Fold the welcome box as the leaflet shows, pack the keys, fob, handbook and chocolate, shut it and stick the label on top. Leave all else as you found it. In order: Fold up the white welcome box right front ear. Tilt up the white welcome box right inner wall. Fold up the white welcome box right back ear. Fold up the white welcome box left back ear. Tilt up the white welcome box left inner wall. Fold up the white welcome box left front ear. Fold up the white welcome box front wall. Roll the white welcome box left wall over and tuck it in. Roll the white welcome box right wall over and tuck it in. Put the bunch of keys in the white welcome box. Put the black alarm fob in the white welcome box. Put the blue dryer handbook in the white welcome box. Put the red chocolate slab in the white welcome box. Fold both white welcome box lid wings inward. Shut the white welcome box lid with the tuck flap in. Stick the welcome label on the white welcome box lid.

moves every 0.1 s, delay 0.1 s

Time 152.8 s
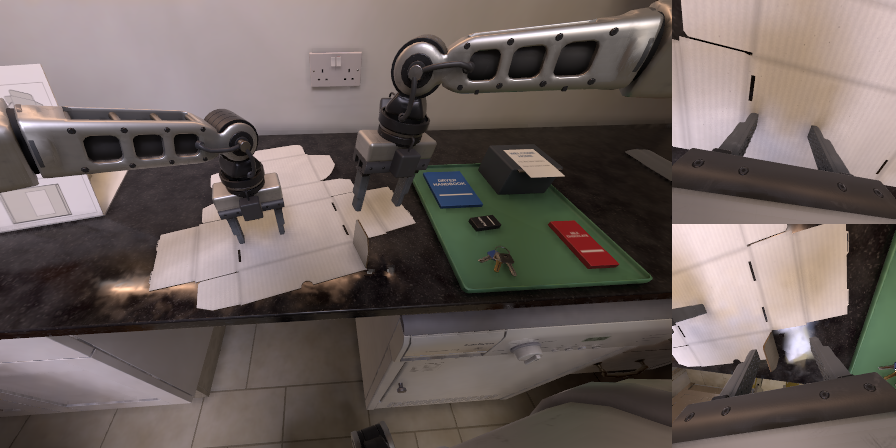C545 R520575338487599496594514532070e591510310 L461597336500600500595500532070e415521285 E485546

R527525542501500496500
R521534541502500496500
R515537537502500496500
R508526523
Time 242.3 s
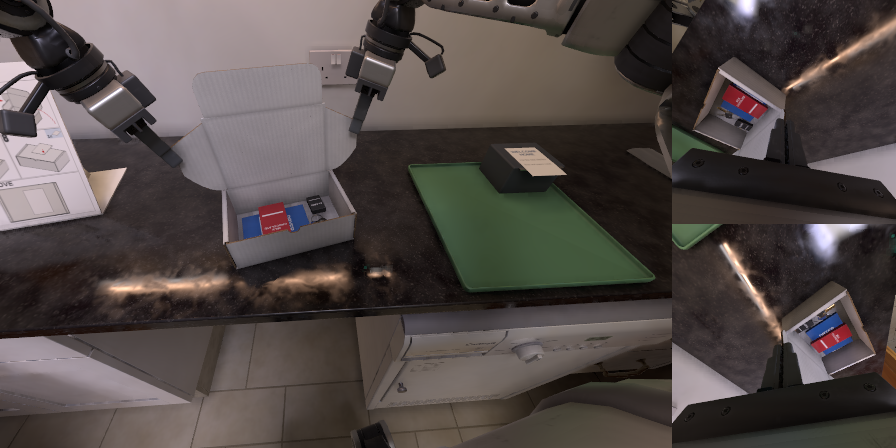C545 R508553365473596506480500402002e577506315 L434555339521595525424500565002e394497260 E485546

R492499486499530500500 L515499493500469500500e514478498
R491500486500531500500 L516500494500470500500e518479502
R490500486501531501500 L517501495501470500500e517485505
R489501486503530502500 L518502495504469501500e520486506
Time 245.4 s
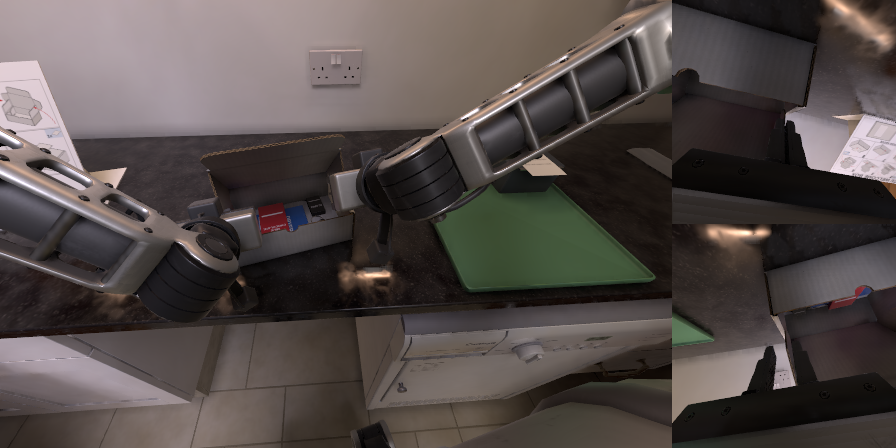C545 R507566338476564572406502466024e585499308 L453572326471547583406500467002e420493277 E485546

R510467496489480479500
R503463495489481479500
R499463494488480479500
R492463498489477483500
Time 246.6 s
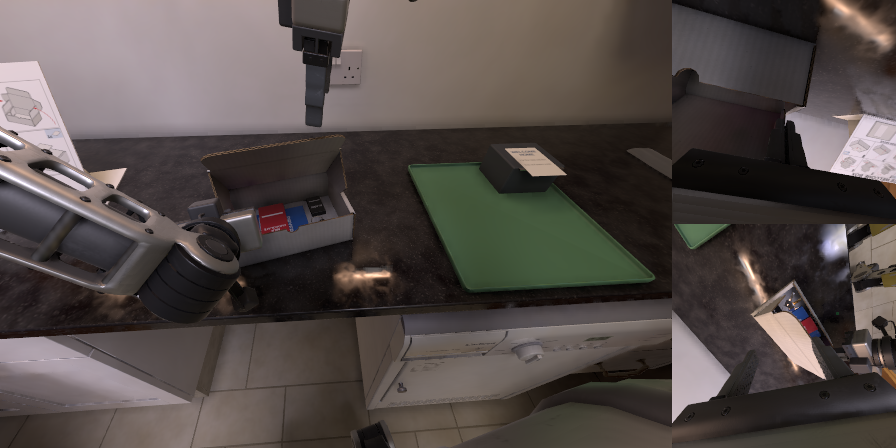C545 R492532339489598514497514401074e565485307 L453572326471547583406500467002e420493277 E485546

R463509504491475490500e439514508
R477518502494484494500
R493526500
R503527495
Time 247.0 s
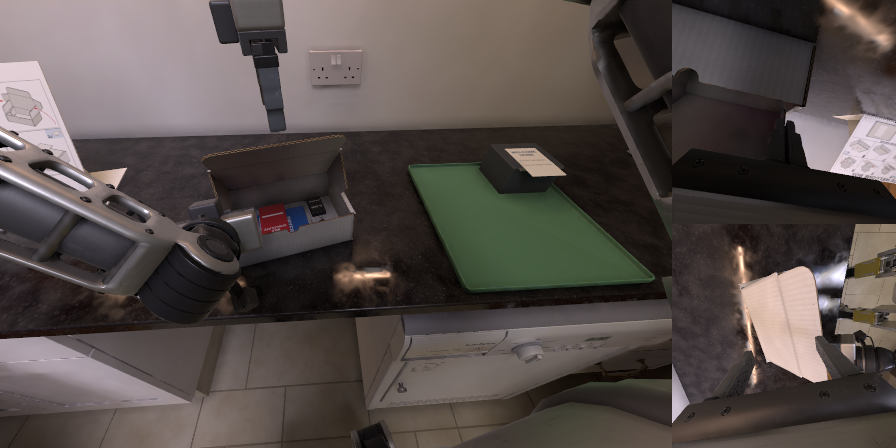C545 R478536340500600500530500405084e542491310 L453572325471547583406500467002e420493277 E485546

R505524490501500501500
R505525487
R505528487 L500500500
R503528493
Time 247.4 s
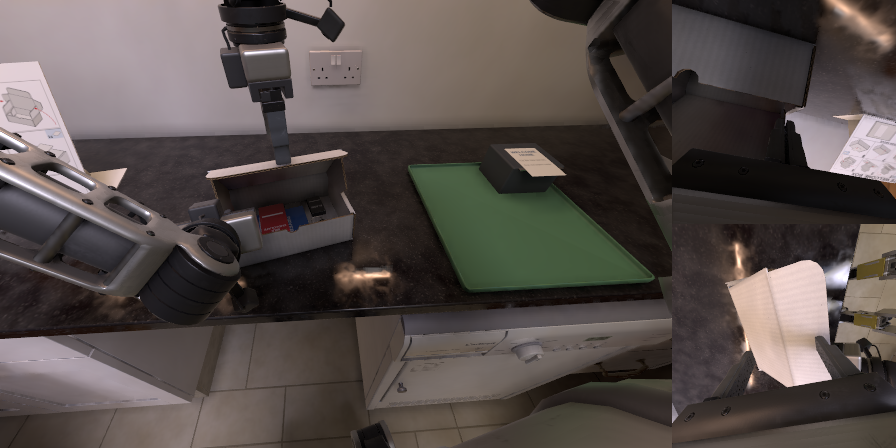C545 R478548336500600500533500405083e546493313 L453572326471547583406500467002e420493277 E485546

R500527500500500500497
R498526507
R497523511
R496519514
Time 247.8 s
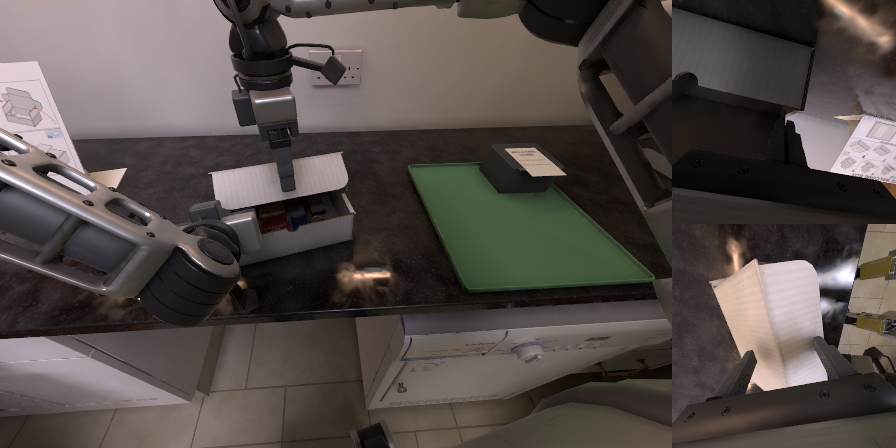C545 R479557335500600499533499406080e547498315 L453573325471547583405500467002e420493277 E485546

R495515516
R496509512
R499503504501501501495 L500499500501500500512
R503494492
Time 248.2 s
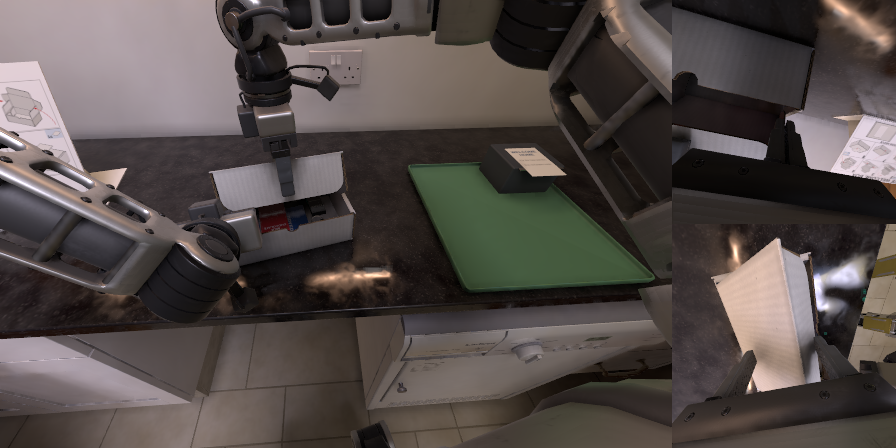C545 R477564340501600499533498406081e544502316 L453572326471548583405500467002e420493277 E485546

R506488484e510485495
R504490488501500500500e507488495 L502503496499499499500
R502496495 L503504492
L505503488497499498500
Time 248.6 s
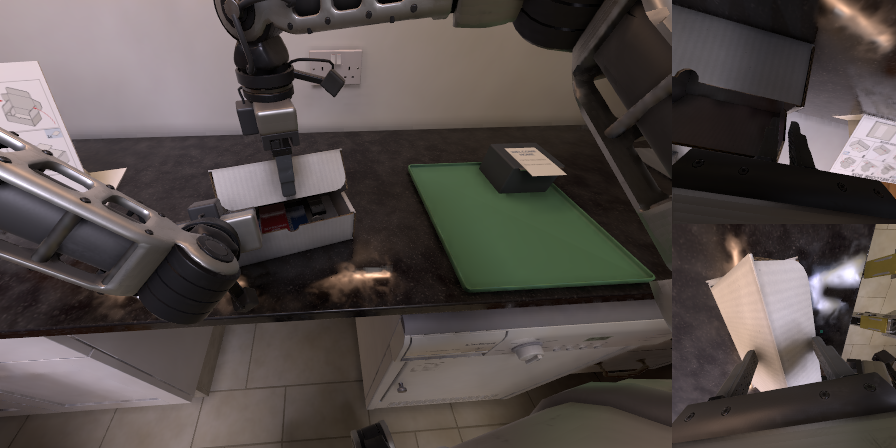C545 R478560336500600500532500405076e547498315 L453572325471548583406501467014e420493277 E485546

R500500500500500500497 L502501486495499497504
R500500500500500500496 L485495484491497493500e473488479
L467490484487495488506
L460488486482492483500e431497443
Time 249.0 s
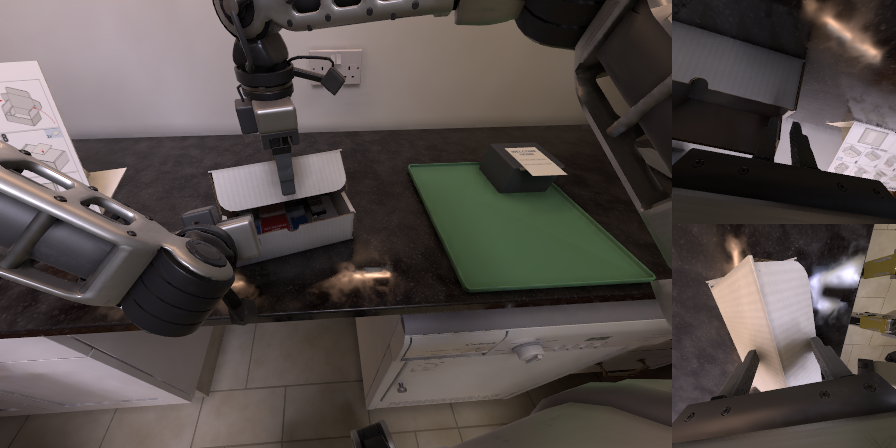C546 R478560336500600500532500405072e547498315 L452572319472555578407503464018e416491274 E485546

L464489490479489480510e433515444
L475493498481485475500e452521457
L486498504483482471512e471518473
R500501500500500500503 L496502510485480470500e484515488
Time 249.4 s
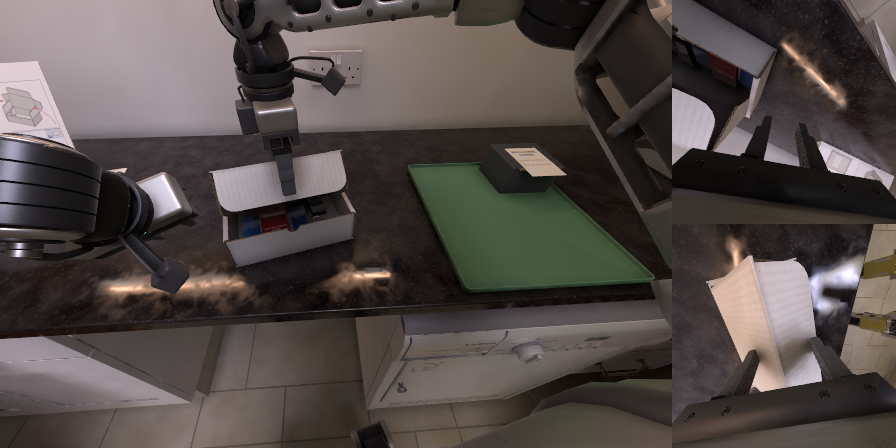C545 R479560336500600500532500405072e547498315 L438568315482581556417519447034e390494252 E485546

L502503513486478470512e492514499
L507506514486476471500
L509506515485475472512
L511508515485475473500
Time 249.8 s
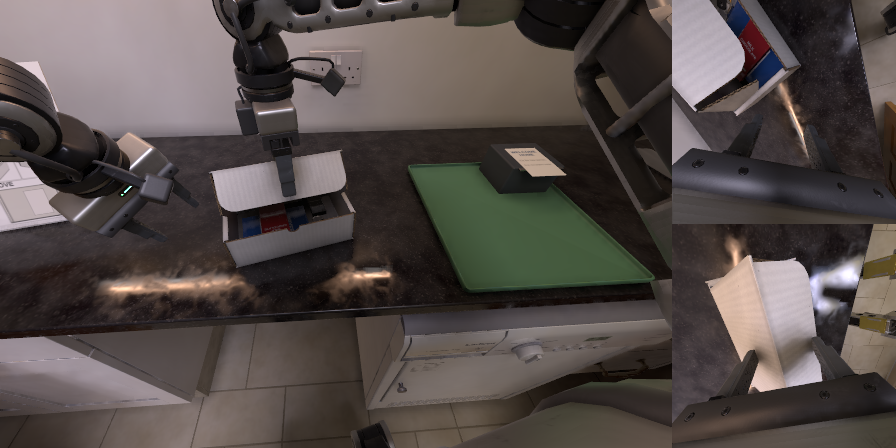C545 R479560336500600500532500405075e547498315 L438569320507593536452535420058e386501250 E485546

L511508515484474475510
L511508514483474479500
L511507513483473481504
L512507512483474482500
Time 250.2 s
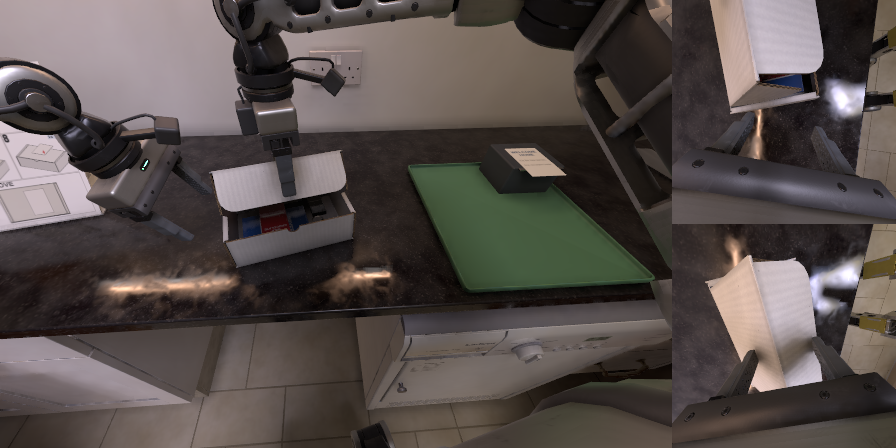C545 R479560336500600500532500405076e547498315 L442572327531593521498523403080e387508256 E485546

L511507511485476485500
L508505507491486491500
hold
hold
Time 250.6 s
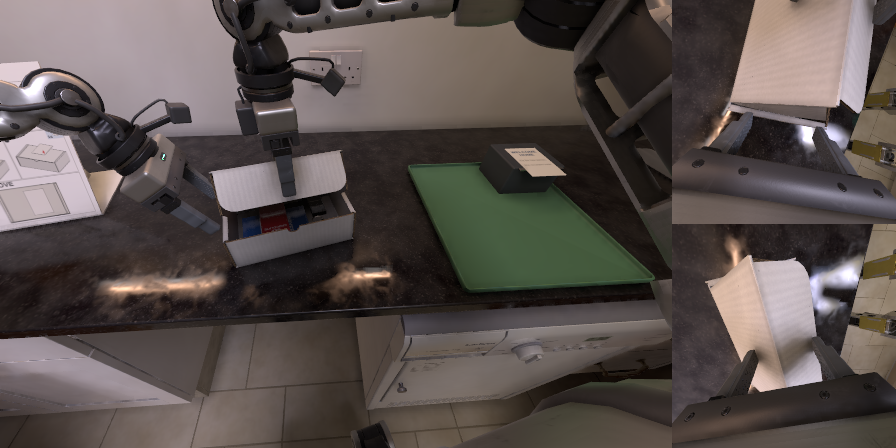C545 R479560336500600500532499405076e547498315 L447575331544588515532500405084e389512261 E485546

L500500500501500500500
L499500500
hold
L500501500
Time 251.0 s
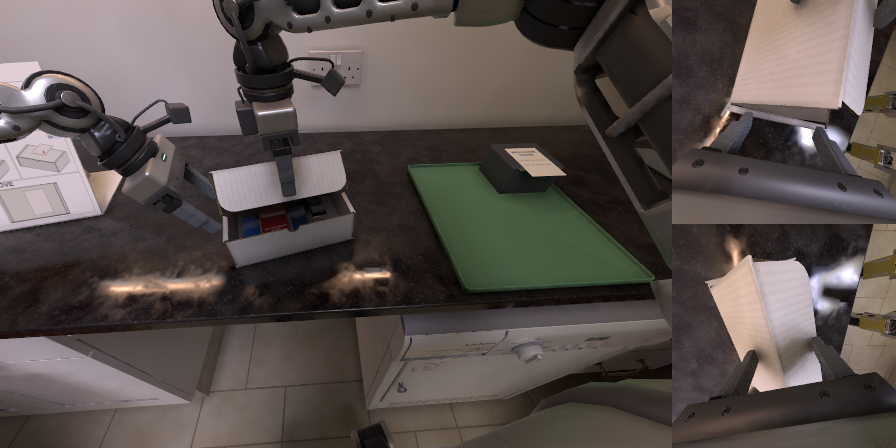C545 R479560336500600500532500405075e547498315 L447575331545588515533500405084e388512261 E485546

L500506502
L500512504
L500519503
R500501501502500501489 L500523501
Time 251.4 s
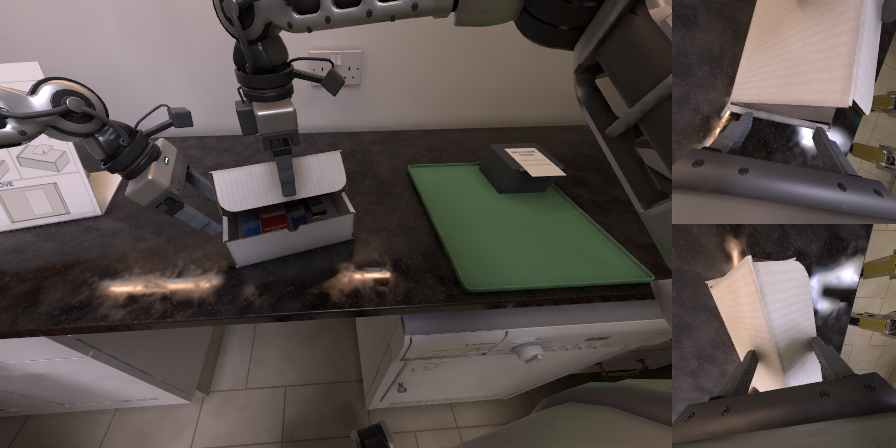C545 R478560336500600500532500405075e547498315 L447577332545588515533500405084e389513261 E485546

R498502504508500503500 L499519500
R497503506514500504490
R497505507518500506500
R498506505519500507491
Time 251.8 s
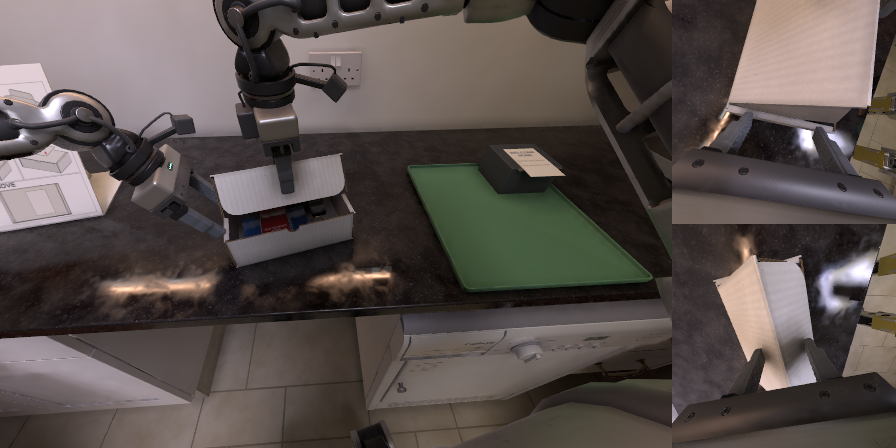C545 R478561337497599511532511406055e549496315 L447579333547587516532500405084e388516262 E485546

R499509503520500507500
R500511501520500506496
R500514500517500505500
R500516499513500505500
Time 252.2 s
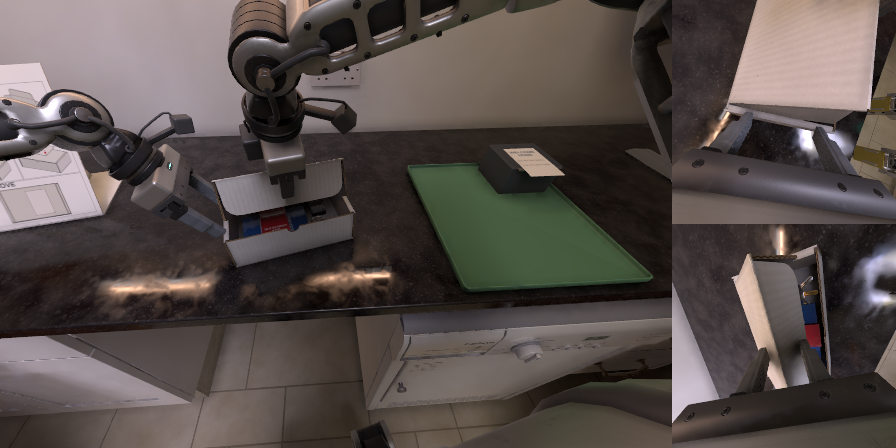C545 R478563337487591539529541414043e553491312 L447579333548587516532500405084e388516263 E485546

R501518498508500503500
R501518498503500501497 L499519500499500504500
R501516498500500499508
R501513498497500499529
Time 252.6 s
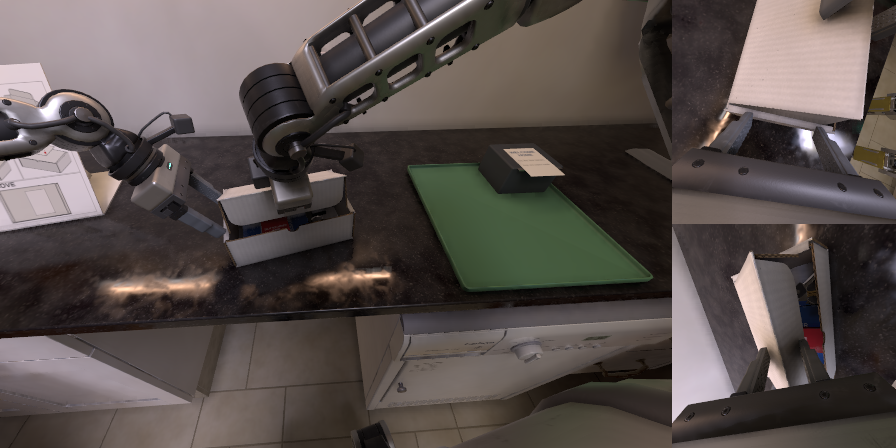C545 R478569335482584551527554420041e552490312 L447579333547587516532500405084e388516263 E485546

R502510495489500496500
R503506492482500494500
R503504492480500493500e501506503
R503505493481500493500
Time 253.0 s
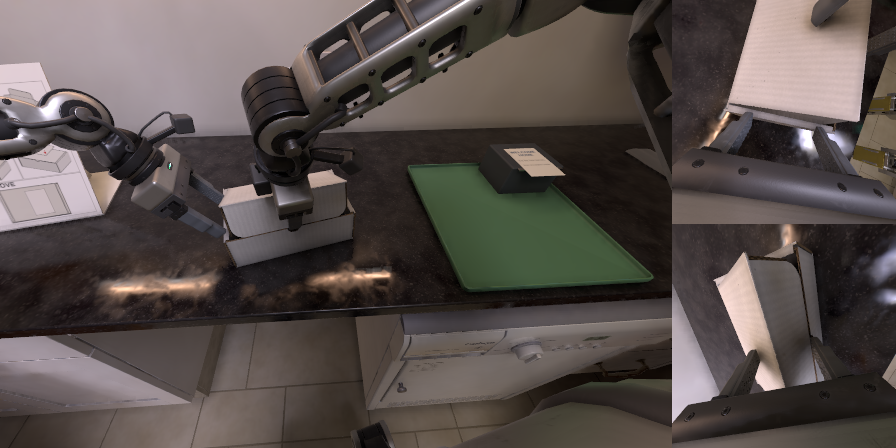C545 R479572332487591540529542414071e552492313 L447579333547587516532500405084e388516262 E485546

R502509494484500495500
R501514495488500496500
R501518496491500497500
R500519498493500498500
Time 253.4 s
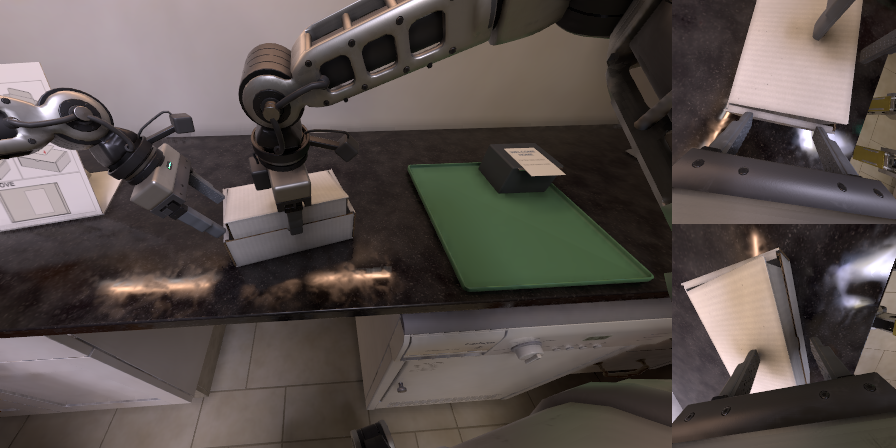C545 R480574330493598519531520407071e551496315 L447579333547587516532500405084e388515262 E485546

R500516500
R500512501
R500508501
hold
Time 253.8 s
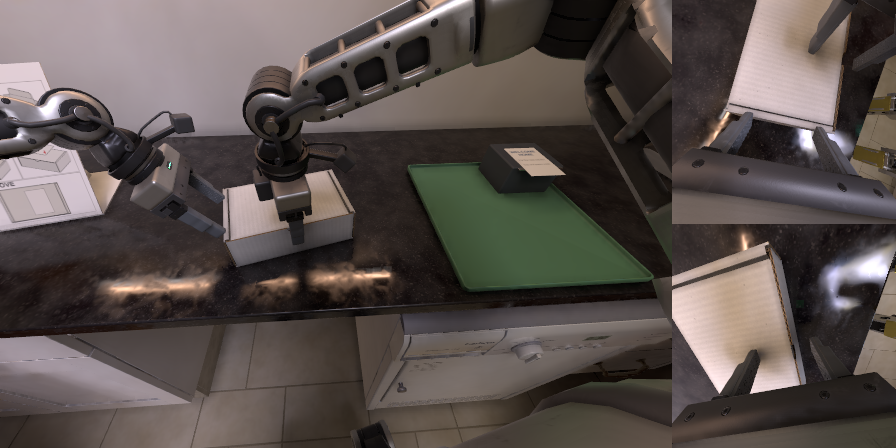C545 R481580329495599514531515406070e550500317 L447579333547587516532500405084e388515262 E485546

hold
R503483502499500499500 L496512499
R508461503500501499496 L494504499499500504496e501493499
R520454507503502500500 L492497498499502505500e502489499
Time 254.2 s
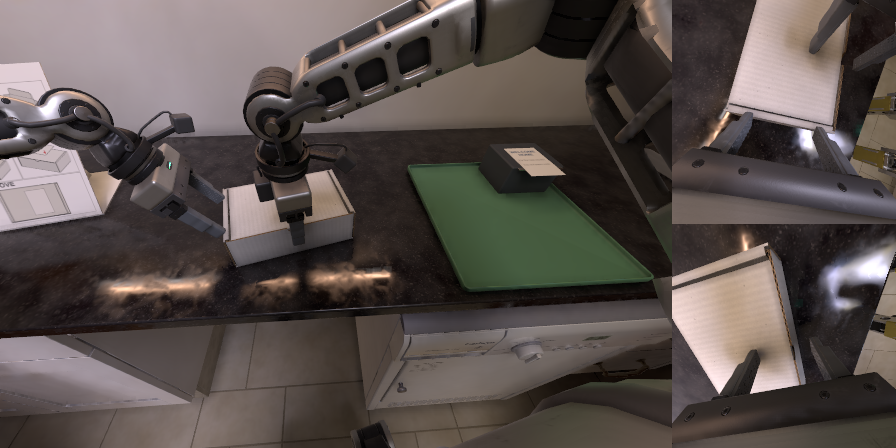C545 R481580329495599514531515406070e551499316 L447579333547587516532500405084e388515262 E485546

R533464509504503500497 L492489498500504507480
R545478512505503500500 L492483499500507509500
R552490514505503500500e549494486 L491483499500509511480
R554497514505503500500 L490484500500510511500
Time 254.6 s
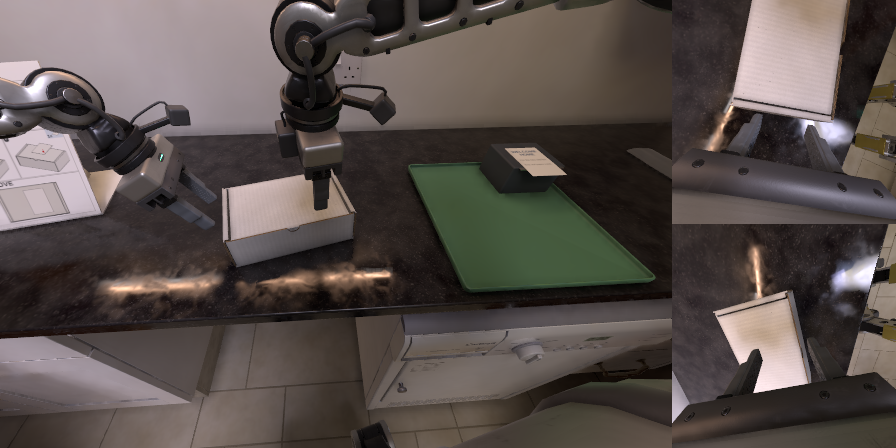C545 R494562332495598520528520406063e566492311 L443575331540591512527501404060e390510262 E485546

R553498513505503500495 L490484500500510511480
R553498514506503500500 L490484500500510511500
R554498514506503501497 L489485501500510511480
R554498514505503501500 L488486501500510511500
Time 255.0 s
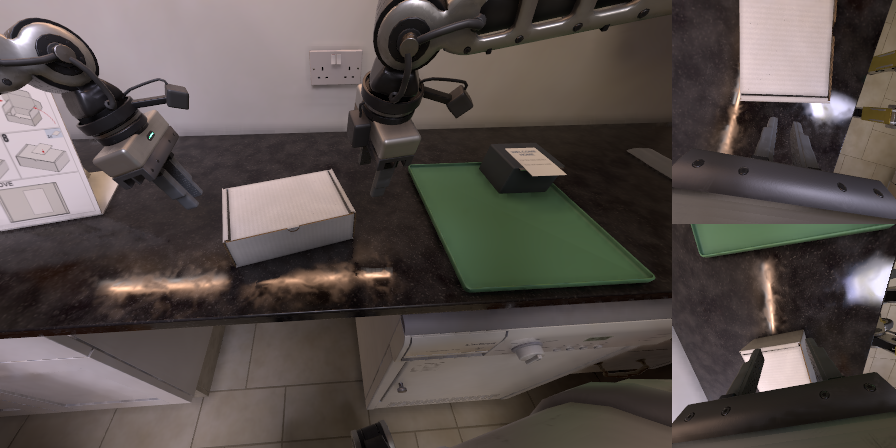C545 R517560338496596528524528407058e588494304 L439568331526596507512504401020e393505263 E485546

R553498514505503500497 L489486502500509510500
R553498513505503500500 L493491501499505506500
R554498513505503500500
R554498514505503500500e534539472
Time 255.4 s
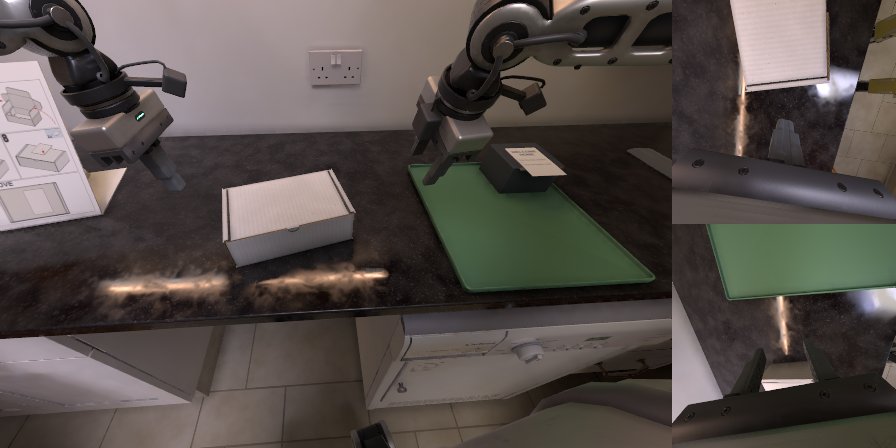C545 R537560344495594534520535408052e607504293 L435562332514599505499505400000e396501264 E485546

R553498514506503501495e527537472
R554498514506504501500
R554497514506503501497
R554498514505503501500
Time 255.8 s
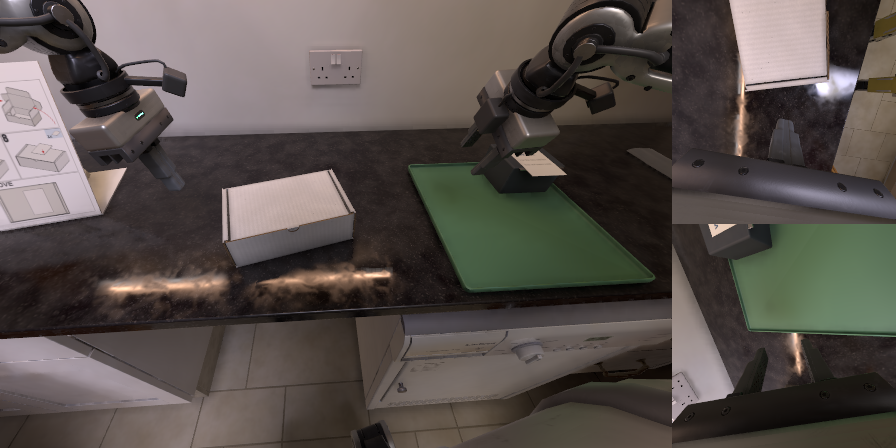C546 R560559350495591542515542411047e620519280 L435562332514599504499504400000e397501264 E485546

R554498514505503501497
R553498514505503501500
R553497514505503501500
R553498514506503501500
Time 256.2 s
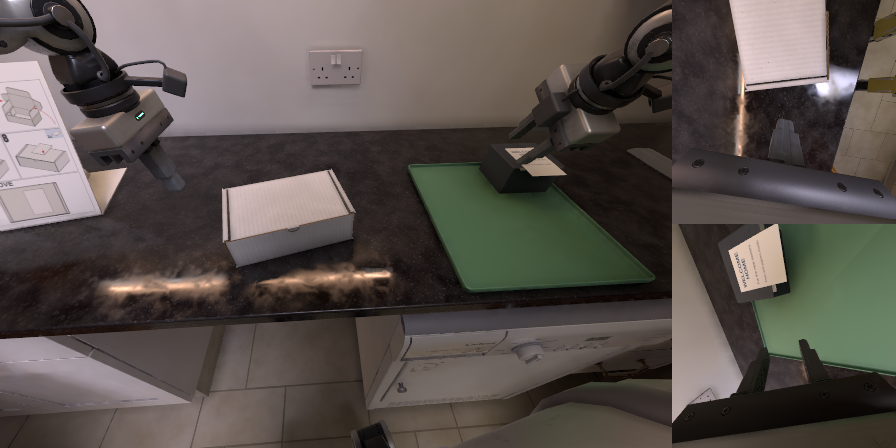C545 R586557357495587550510550414041e625530270 L435562332514599504499504400000e397501265 E485546

R552501513506503501495
R547513511504502500500e501514490
R538522509502502500500
R522518506501501500500
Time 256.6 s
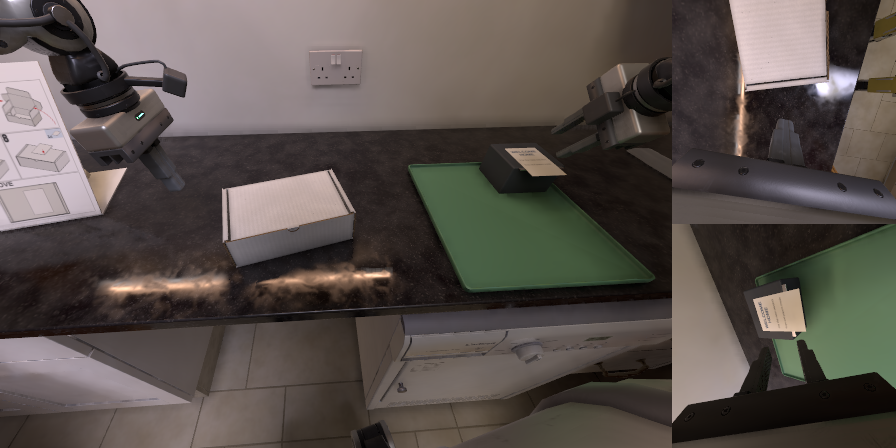C545 R608559362496583556506556418036e626536264 L435562332514599504499504400000e397501265 E485546

R508507502
hold
hold
hold
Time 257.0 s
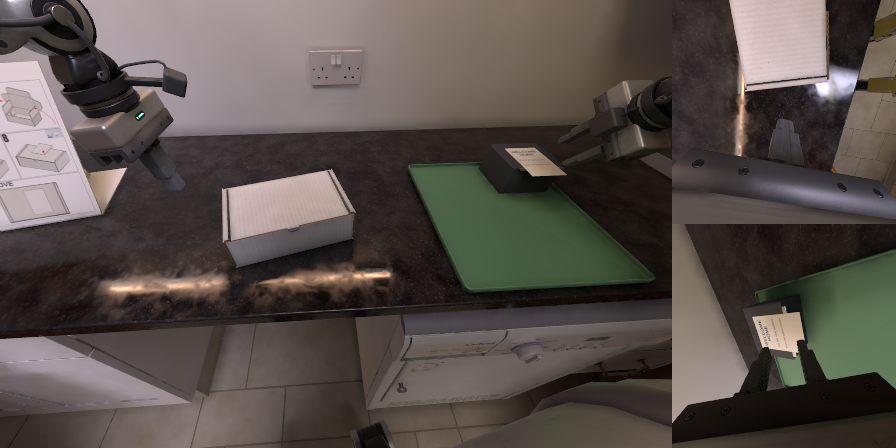C545 R614563364496582557505557418036e626537263 L435562332514599504499504400000e397501265 E485546

hold
R499517500501500500500
R499532501501499500500
R500536507
R500527514
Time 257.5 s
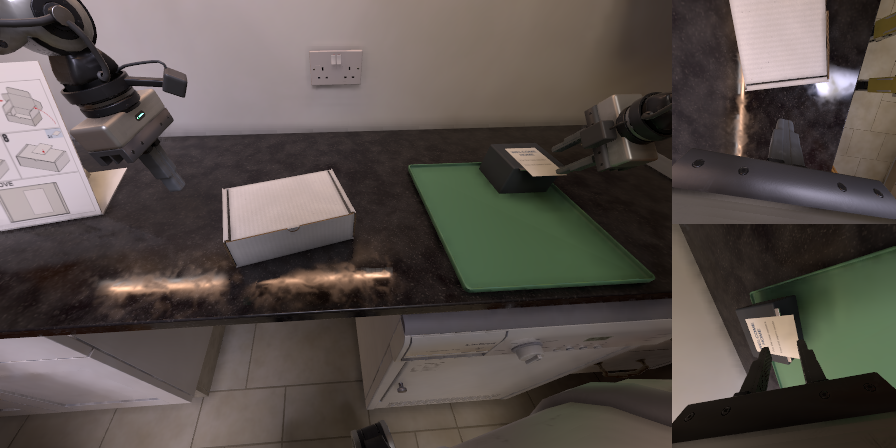C545 R614570364496582557506558418036e626538262 L435562332514599504499504400000e397501265 E485546

R499514513e499488511
R499503507500500500492e500490506
R500495502
R500492500500500500492
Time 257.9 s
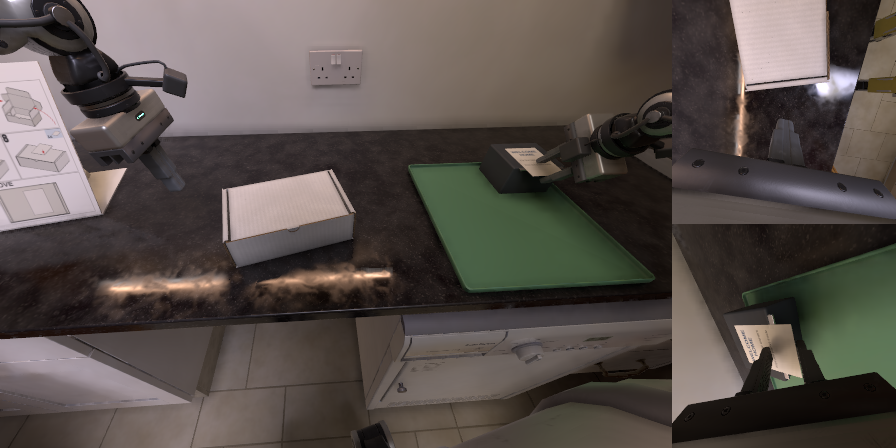C546 R613577368496582557506557418034e626534265 L435562332514599504499504400000e397501264 E485546

R499491501
R499491502500500500492
R500491505
R500494506500500500488
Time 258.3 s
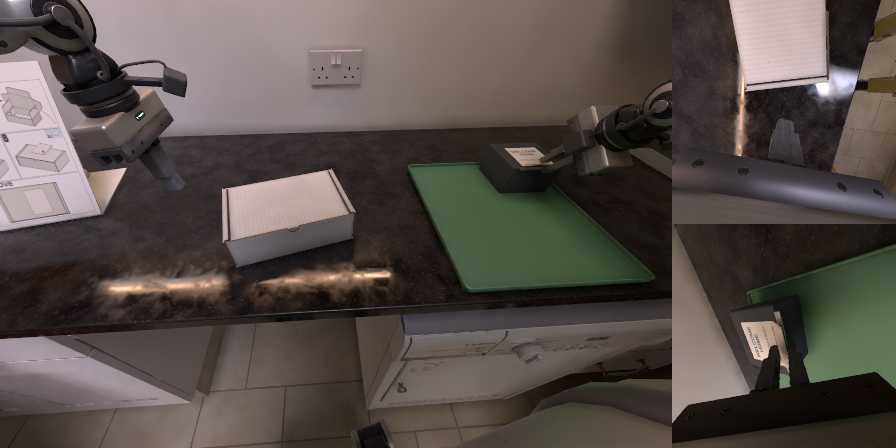C545 R613574369496582557506558418012e626533266 L435562332514599504499504400000e397501265 E485546

R500499502
R500501499
R500502498
hold
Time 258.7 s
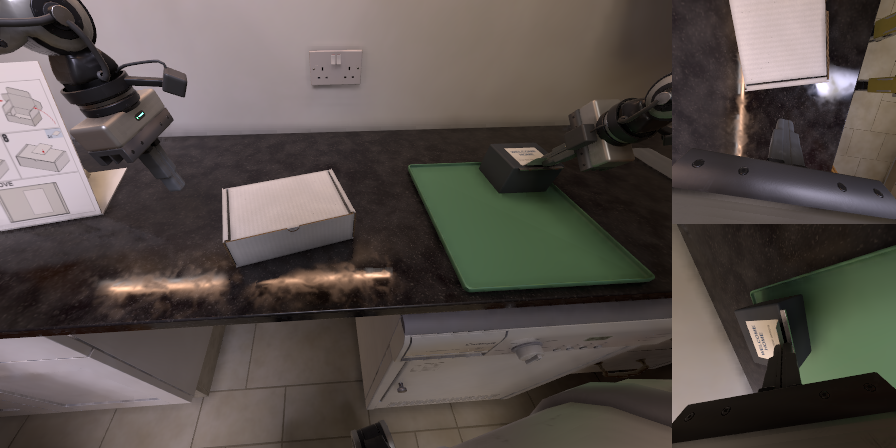C545 R613572370496582557506557418000e625532267 L435562332514599504499504400000e397501265 E485546

R500501499
hold
hold
R500490501
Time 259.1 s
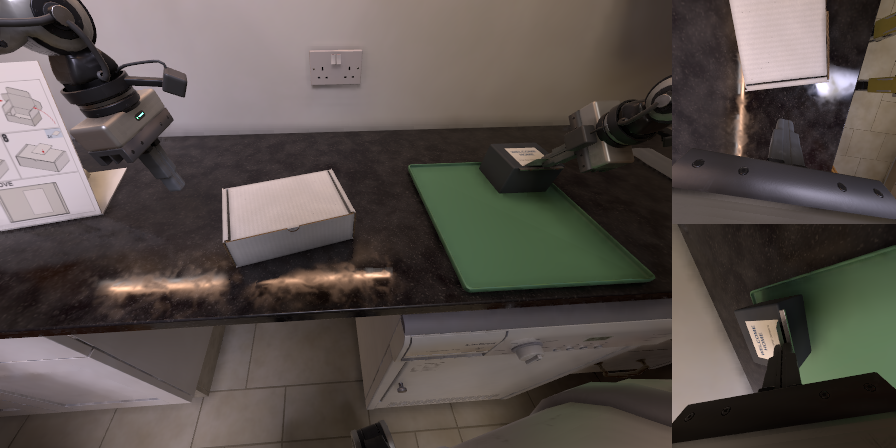C545 R613573370496581558506558419000e626533266 L435562332514599504499504400000e397501265 E485546

R500479505
R499472512
R499472518
R498469521
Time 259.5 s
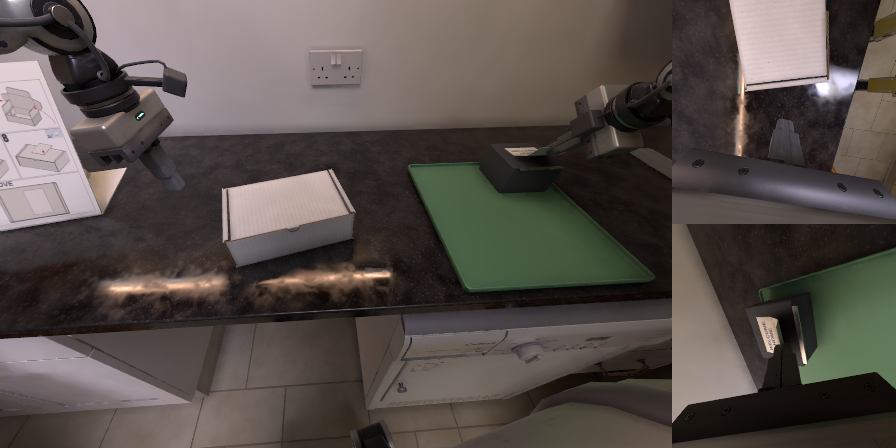C545 R613566372496582557506558418000e625530269 L435562332514599504499504400000e397501265 E485546

R498465521
R499461518
R496460513
R482466503501500500500
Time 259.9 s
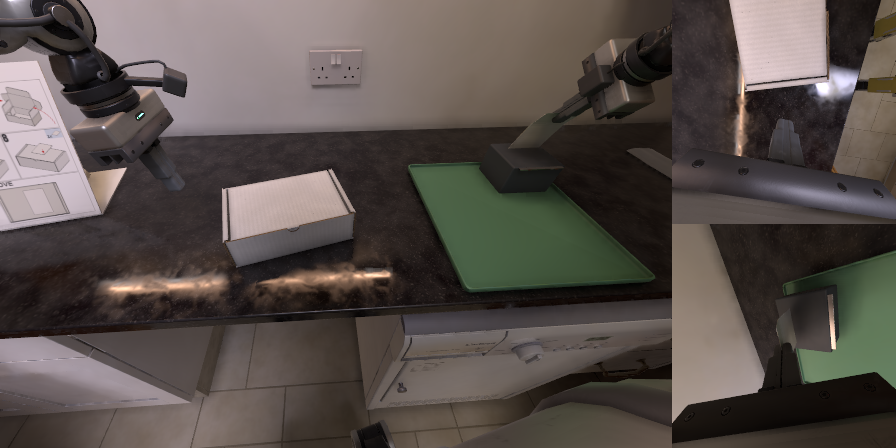C545 R612551380496582557506557418000e621523279 L435562332514599504499504400000e397501265 E485546

R466475494501499500500e498491501
R455488488502498501500e502497495
R449499486503497501500
R447506486503496501500
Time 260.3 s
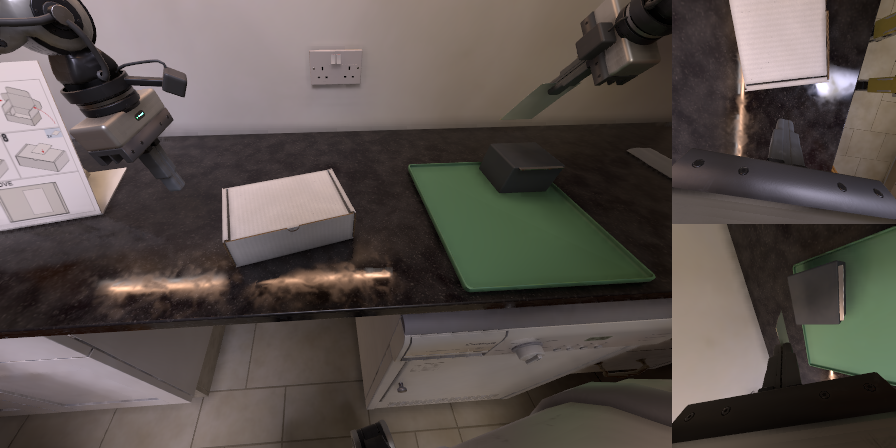C545 R602540380495581558507559419000e620519281 L435562332514599504499504400000e397501265 E485546

R447506486503496501500
R447506486503497501500
R447506486503497501500
R447506486503496501500
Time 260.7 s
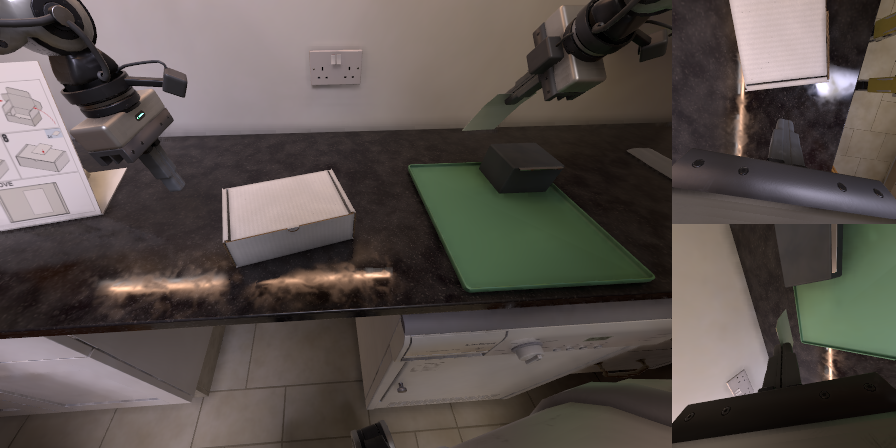C545 R577542373491578562510563423000e620520280 L435562332514599504499504400000e397501265 E485546

R447506486503496501500e493489510
R447506486503496501500e490485513
R447505486503497501500
R447506485503497501500
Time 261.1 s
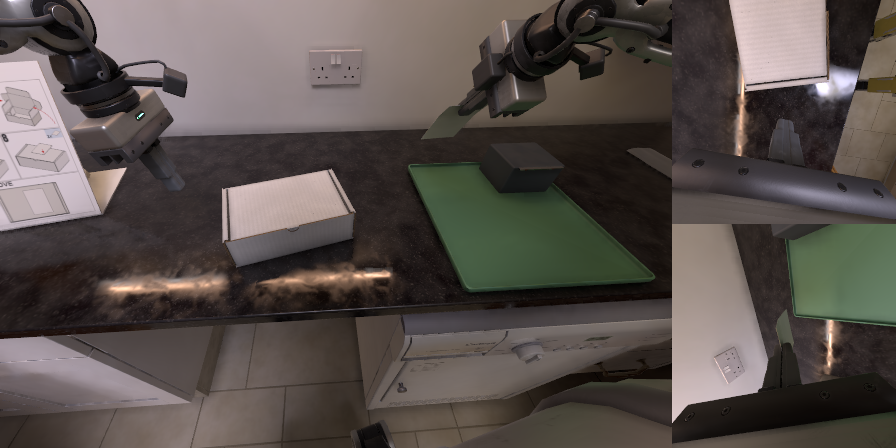C545 R554545366487575565514567427000e617515285 L435562332514599504499504400000e397501265 E485546

R447506486503496501500
R447506486503496501500e476481523
R447505486503497501500
R447504485504497501500
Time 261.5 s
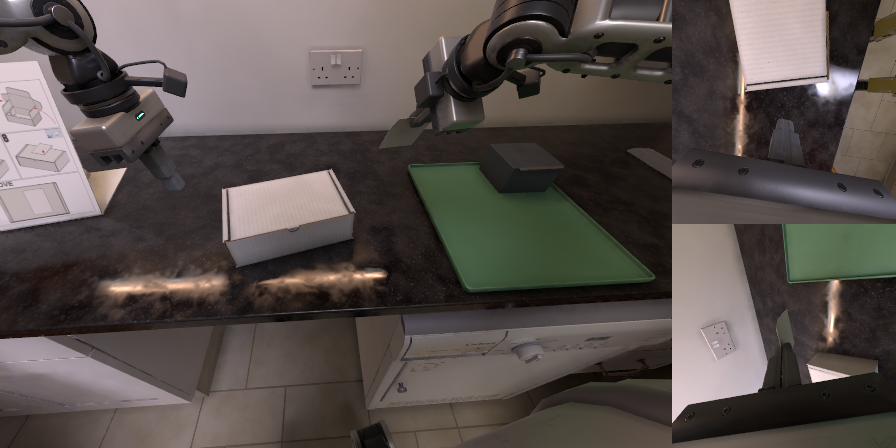C545 R532547360483571568516570430000e608508294 L435562332514599504499504400000e396501265 E485546

R448505485504497501500
R448505485503497501500
R448505484503497501500e455487523
R447504484504497501500e452486520
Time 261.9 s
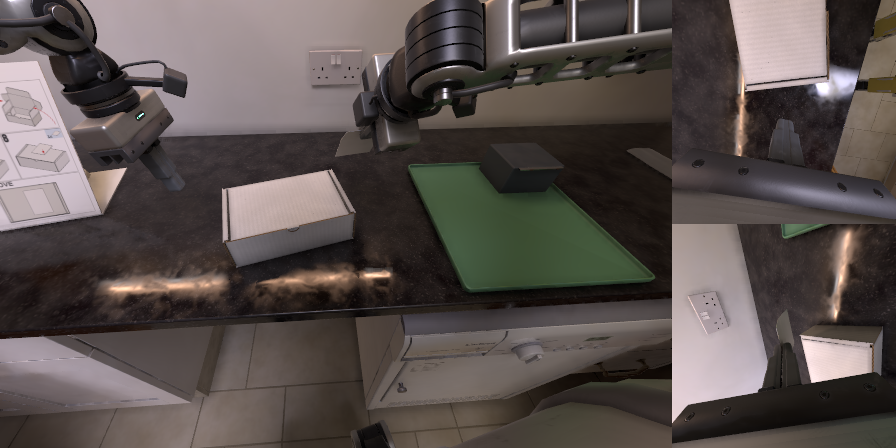C545 R509549353479568571518574435000e592502306 L435562332514599504499504400000e397501265 E485546

R448503483504497501500e449489517
R448503483e447493514
R452504484e449495510
R470503490500499500500
